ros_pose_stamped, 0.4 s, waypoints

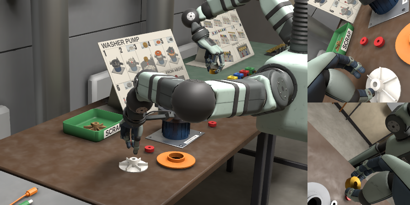R 426 -246 178, -1 -1 -100, -100 8 1, 20, tips 12 23 104, 20 55 105, 5 56 105, -9 36 46. L 414 285 60, 0 -1 -100, -76 65 -1, 32, tips 13 -17 104, 20 -62 106, 5 -61 105, -8 -34 55. Base. Camera -331 1405 643, 49 -81 -32, -85 -53 3
right_pose: {position: {x: 0.4264, y: -0.2463, z: 0.1784}, orientation: {x: 0.679, y: -0.734, z: 0.002, w: 0.007}}
right_gripper: {position: 0.0196}
right_thumb: {thumb_x: 0.0124, thumb_y: 0.0234, thumb_z: 0.1041}
right_index: {index_x: 0.0199, index_y: 0.0548, index_z: 0.1049}
right_middle: {middle_x: 0.0050, middle_y: 0.0564, middle_z: 0.1053}
right_ring: {ring_x: -0.0090, ring_y: 0.0365, ring_z: 0.0464}
left_pose: {position: {x: 0.4138, y: 0.2851, z: 0.0602}, orientation: {x: 0.420, y: -0.908, z: 0.004, w: 0.001}}
left_gripper: {position: 0.0316}
left_thumb: {thumb_x: 0.0128, thumb_y: -0.0171, thumb_z: 0.1043}
left_index: {index_x: 0.0202, index_y: -0.0616, index_z: 0.1056}
left_middle: {middle_x: 0.0052, middle_y: -0.0611, middle_z: 0.1052}
left_ring: {ring_x: -0.0082, ring_y: -0.0339, ring_z: 0.0552}
base: {forward: 0.0000, left: 0.0000, turn_left: 0.000}

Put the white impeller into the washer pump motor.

right_pose: {position: {x: 0.4258, y: -0.2462, z: 0.1786}, orientation: {x: 0.680, y: -0.733, z: 0.008, w: 0.009}}
right_gripper: {position: 0.0046}
right_thumb: {thumb_x: 0.0137, thumb_y: 0.0363, thumb_z: 0.1001}
right_index: {index_x: 0.0189, index_y: 0.0496, index_z: 0.1034}
right_middle: {middle_x: 0.0054, middle_y: 0.0496, middle_z: 0.1028}
right_ring: {ring_x: -0.0090, ring_y: 0.0355, ring_z: 0.0473}
left_pose: {position: {x: 0.4121, y: 0.2850, z: 0.0445}, orientation: {x: 0.416, y: -0.910, z: 0.002, w: 0.002}}
left_gripper: {position: 0.0307}
left_thumb: {thumb_x: 0.0127, thumb_y: -0.0172, thumb_z: 0.1043}
left_index: {index_x: 0.0203, index_y: -0.0596, index_z: 0.1056}
left_middle: {middle_x: 0.0052, middle_y: -0.0600, middle_z: 0.1052}
left_ring: {ring_x: -0.0082, ring_y: -0.0339, ring_z: 0.0553}
base: {forward: 0.0008, left: -0.0003, turn_left: 0.000}
